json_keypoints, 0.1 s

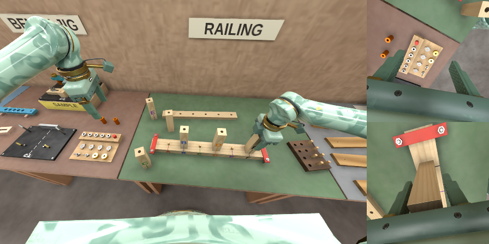R 391 -321 936, 0 0 -100, -99 11 0, 53. L 458 289 1095, -2 0 -100, -99 -14 2, 81. Base. Head -1 52. Camera 126 -2 1417, 62 -1 -78, -2 -100 0
{"right": {"points": [390.9, -320.6, 1056.4, 427.2, -324.6, 936.5, 355.1, -316.6, 936.4]}, "left": {"points": [460.6, 288.9, 1214.8, 408.2, 282.2, 1095.7, 508.2, 296.6, 1093.8]}, "base": [0.0, 0.0, 0.000], "head": [-0.023, 0.899]}

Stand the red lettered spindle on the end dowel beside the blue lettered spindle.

{"right": {"points": [390.4, -320.6, 1100.0, 426.7, -324.3, 980.1, 354.5, -316.9, 979.9]}, "left": {"points": [482.2, 259.0, 1209.3, 433.9, 260.5, 1089.8, 527.9, 259.1, 1088.8]}}
